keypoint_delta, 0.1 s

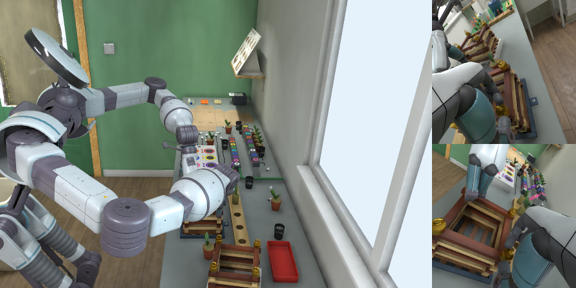R 44 859 1212, 1 100 -1, 10 1 99, 15, tips 24 34 133, 26 83 135, 9 56 87. L -89 858 1338, -1 100 1, -33 -1 95, 14, tips 25 -34 133, 26 -82 135, 9 -55 86. Base. Camera 976, 1 42 91, 100 -3 0

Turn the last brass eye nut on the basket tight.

R501499503509501504487501493t500500500i500500500m500499506 L499501502495500491506500507t499500500i500500500m500501506 B500500500
